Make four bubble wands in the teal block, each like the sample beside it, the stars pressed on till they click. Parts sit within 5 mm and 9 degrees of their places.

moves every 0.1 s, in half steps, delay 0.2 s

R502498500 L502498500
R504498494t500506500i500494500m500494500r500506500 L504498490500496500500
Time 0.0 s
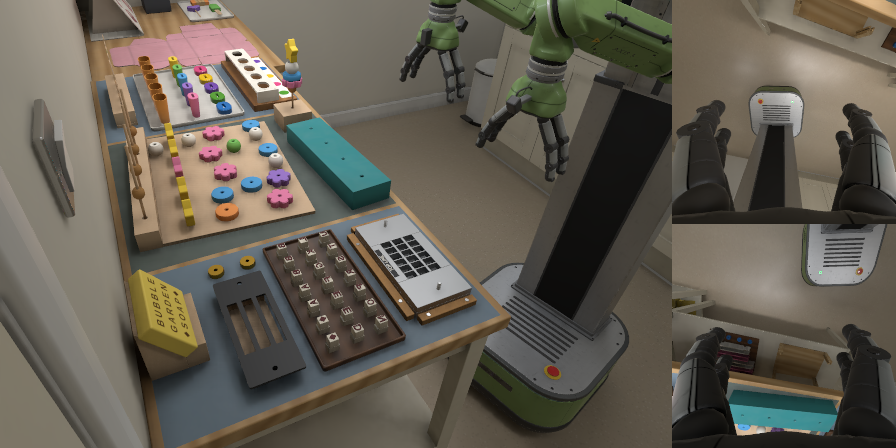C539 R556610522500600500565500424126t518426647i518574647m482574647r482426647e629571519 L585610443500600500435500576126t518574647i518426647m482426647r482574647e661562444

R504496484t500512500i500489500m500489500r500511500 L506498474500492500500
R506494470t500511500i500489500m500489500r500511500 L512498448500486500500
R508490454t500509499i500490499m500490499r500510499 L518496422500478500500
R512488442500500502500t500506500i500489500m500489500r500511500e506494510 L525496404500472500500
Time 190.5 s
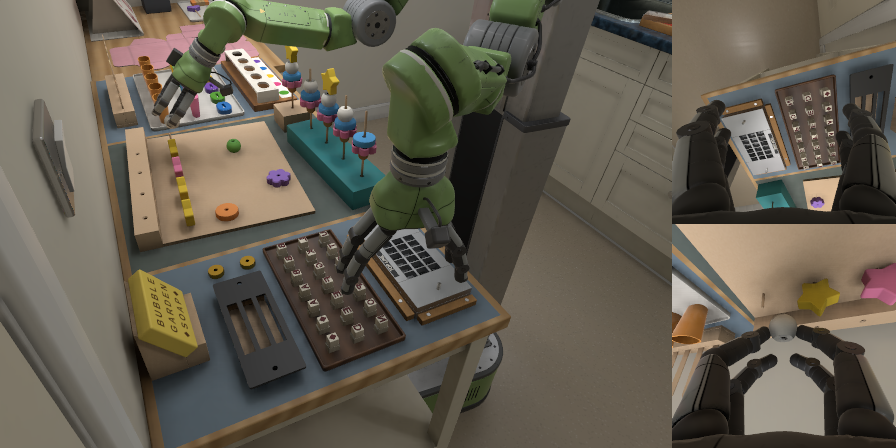C539 R408616489438578490515500401026t518478647i518521647m482514645r482484645e518574524 L521605360500600500401500484126t518574647i518426647m482426647r482574647e558559425

R525540512i500491497m500499500r500501500
R511552506t500504499i500494498m500503501r500497501
R506552503
R504544501
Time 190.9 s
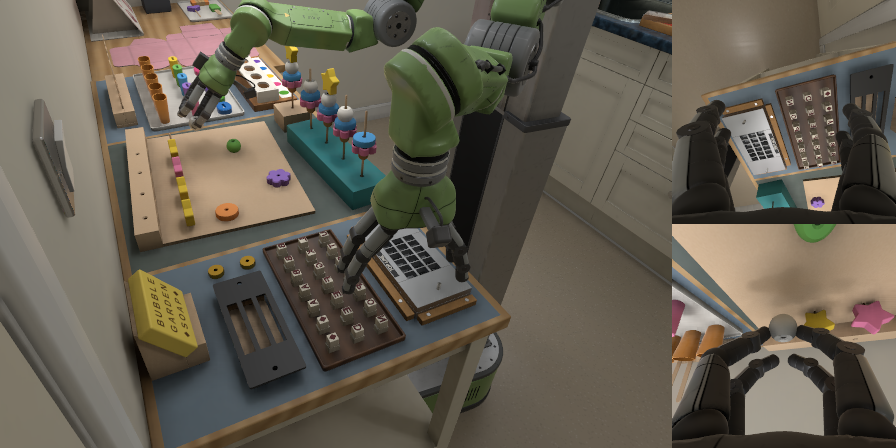C539 R418620493438578490515500401026t518479647i518520647m482512644r482486644e528576528 L521605360500600500401500484126t518574647i518426647m482426647r482574647e558559425

R502530500m500501500
R502520502
hold
R502502502
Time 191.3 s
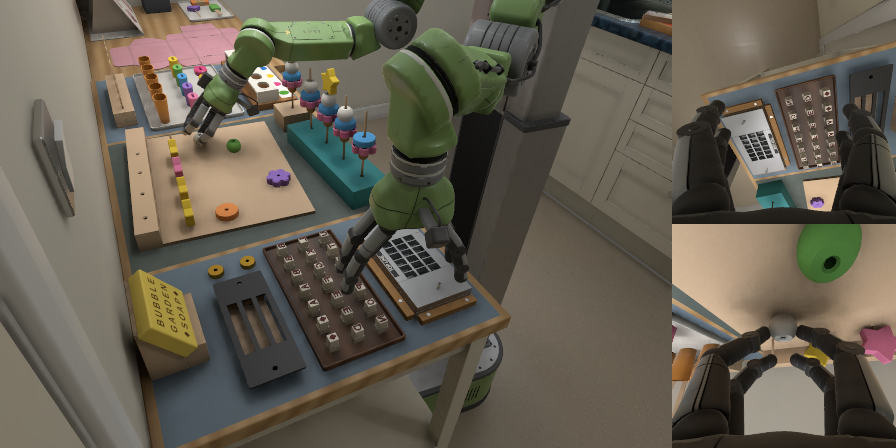C539 R418630493438578491515500401026t518478647i518521647m482515645r482483645e529577528 L521605360500600500401500484126t518574647i518426647m482426647r482574647e558559425

hold
hold
R502498502i500495499r500501500
R502496502t500501500i500498500r500501500
R502496502t500499500i500501500r500499500
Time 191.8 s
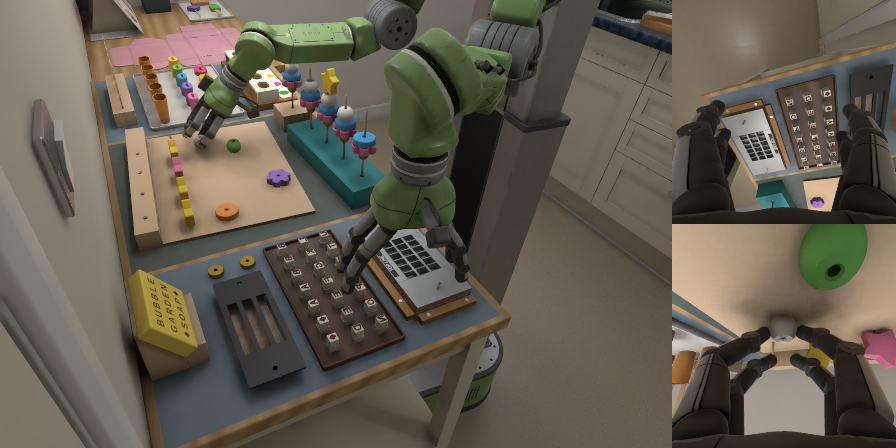C539 R418631493438578490515500401026t518478647i518521647m482515645r482483645e529577528 L521605360500600500401500484126t518574647i518426647m482426647r482574647e558559425

R502494500t500498500i500501500m500502500r500498500
Rt500498500i500502500m500503500r500497500
R502494500t500498500i500503500m500503500r500497500
R502484502500504498500t500494500i500507500m500511501r500491501
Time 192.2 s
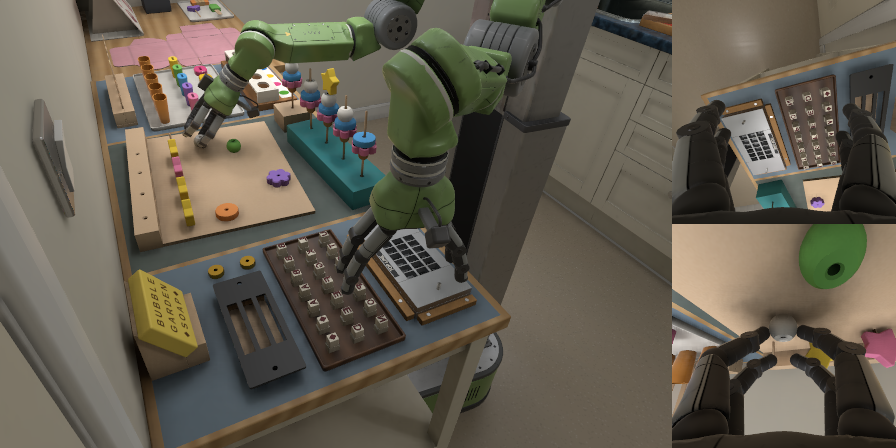C539 R418631493438578491515500401029t518477647i518522647m482515645r482483645e529577528 L521605360500600500401500484126t518574647i518426647m482426647r482574647e558559425

R502474502499508496500t500491499i500510499m500515501r500487501
R502476500496516489500m500513501r500488501
R502486500493524481500
R502492500493530479500i500502500e460484482
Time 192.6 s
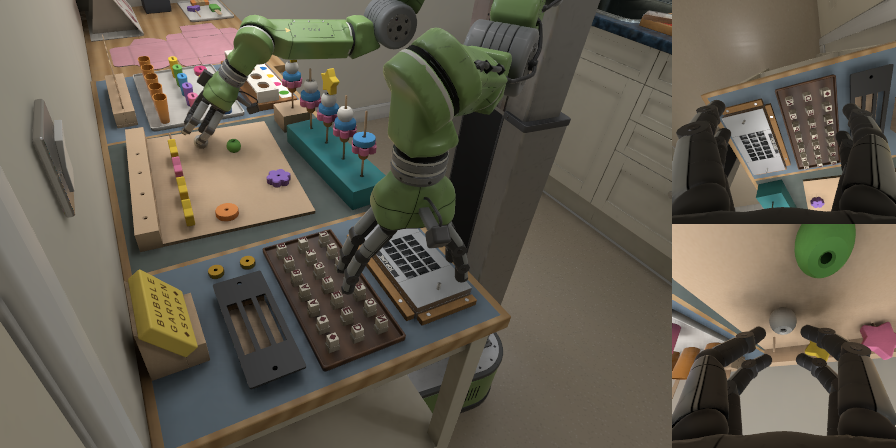C539 R419628493439579492512499401042t518471647i518528647m482525646r482475646e528577528 L521605360500600500401500484126t518574647i518426647m482426647r482574647e558559425

R502492500493530479500
R502492500493530477500
R502494500493530477500
R502494500493530479500
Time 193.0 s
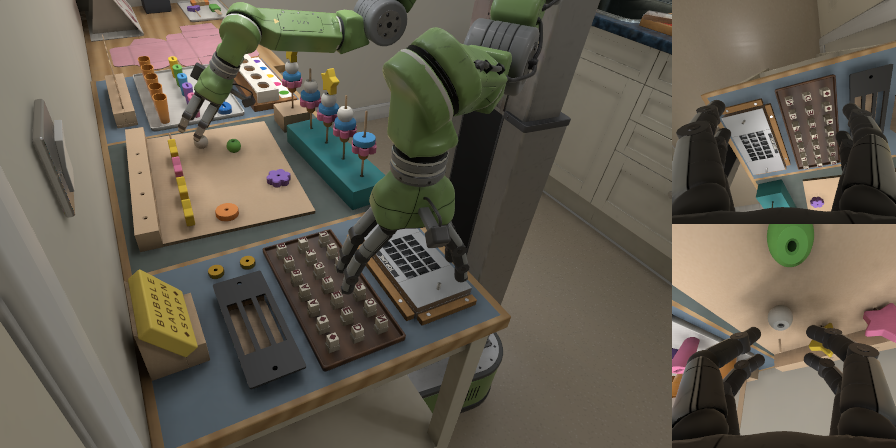C539 R419626493450586499492494401050t518467646i518533646m482532646r482468646e521574525 L521605360500600500401500484126t518574647i518426647m482426647r482574647e558559425

R502494502493528477500
R502494502493528477500
R502492502493530479500
R502494502493530479500
